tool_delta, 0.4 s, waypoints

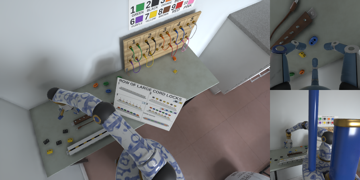R -382 946 281, 0 100 1, -78 -1 63, 52, tips 0 -34 135, 30 18 135, -29 17 136. Base. Camera 1016, 4 91 41, 100 -4 0

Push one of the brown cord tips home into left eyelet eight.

R489495468500500500519t500488511i509505510m489506510 B500500500
